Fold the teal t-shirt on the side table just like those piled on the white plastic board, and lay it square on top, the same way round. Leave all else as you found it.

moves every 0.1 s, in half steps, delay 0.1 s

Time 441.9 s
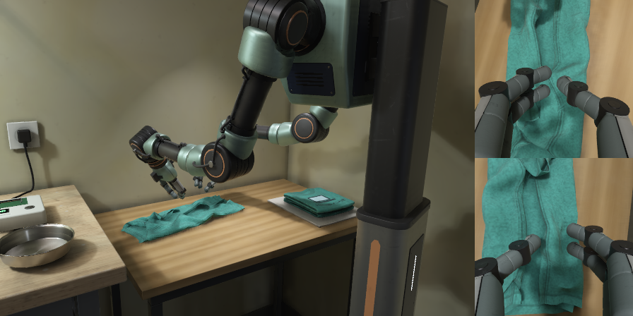C514 R471606577455583468429488570029t500476646i512522647m488523647e560549547 L452602539530584545571512430006t500512645i512489646m488489646e494552460

R537480508503500492500 L461486492489500507500
R524486503502500496500 L475490493493500505500
R510494499 L491496495
L500498498
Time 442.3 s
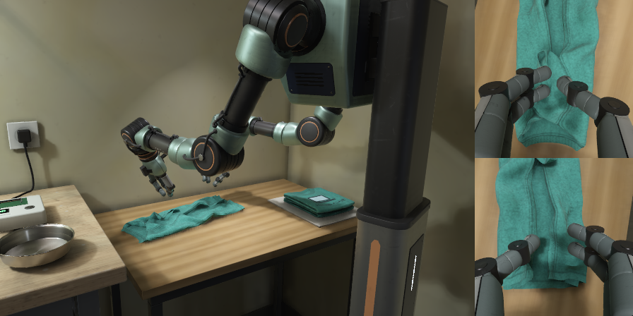C514 R477603578458586471429490570030t500476646i512523647m488523647e564551546 L444599537526588539571510430006t500512645i512489646m488489646e489550462

hold
hold
hold
R506500503502502498500t500509500i500491500m500491500 L495500493498500502500
R510502503503504494500t500504499i500497499m500498499 L486502484495502506500
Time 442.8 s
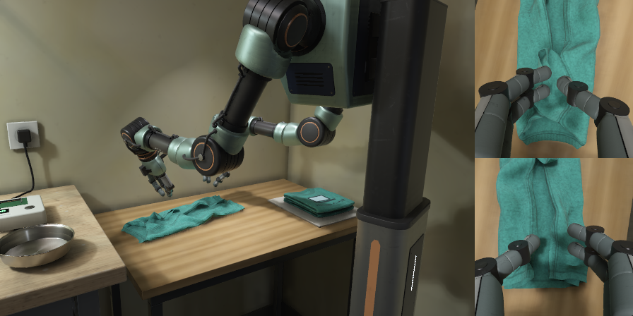C514 R478603579459586471429490570027t500478646i512522647m488522647e564551546 L443600537525589539571511430006t500512645i512489646m488489646e489550462

R516504504505506493500t500512496i500490497m500491497 L478504477495504507500
R516506504505508493500t500505500i500494500m500495500 L477506475495504509500
R517510506505508493500t500502501i500497501m500497501 L473508471493504511500
R517510506505508493500t500501502i500498501m500498501 L471510471493504511500
